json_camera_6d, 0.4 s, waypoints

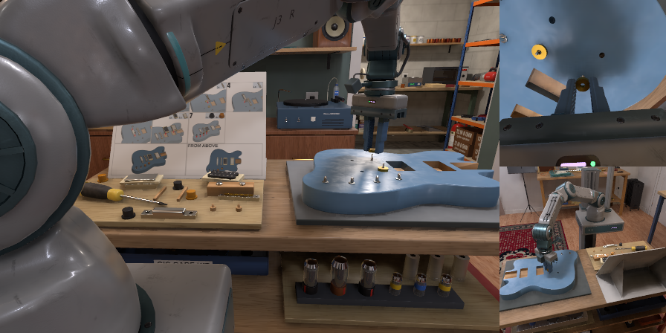R 293 -46 703, 2 95 30, -57 -24 79, 19. Camera 1134, -2 -95 -31
{"arm": {"position": [0.293, -0.046, 0.703], "rotation": [-0.820, 0.190, -0.539, -0.572, -0.236, 0.786], "gripper": 0.019}}

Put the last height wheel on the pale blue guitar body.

{"arm": {"position": [0.293, -0.034, 0.708], "rotation": [-0.820, 0.191, -0.539, -0.571, -0.237, 0.786], "gripper": 0.017}}
